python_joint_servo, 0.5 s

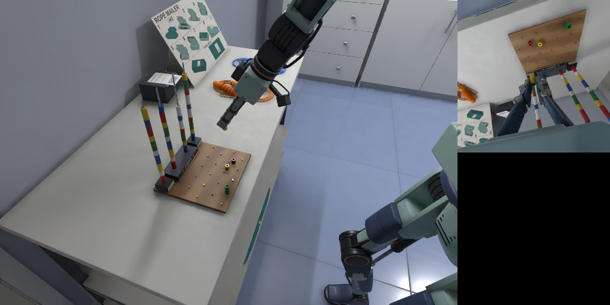R joints 15 36 -12 116 95 12 -101, 561 -215 936, 49 -11 -87, 25 97 1, 12. Torso joints 420. Camera 482 362 1379, 9 -71 -70, -99 -11 -1
arm.servo_j([0.264, 0.629, -0.204, 2.018, 1.666, 0.205, -1.758])
arm.gripper.move(0.012)
torso.move(0.420)

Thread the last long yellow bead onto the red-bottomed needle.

arm.servo_j([-0.155, 0.541, -0.604, 1.879, 0.948, 0.412, -0.861])
arm.gripper.move(0.009)
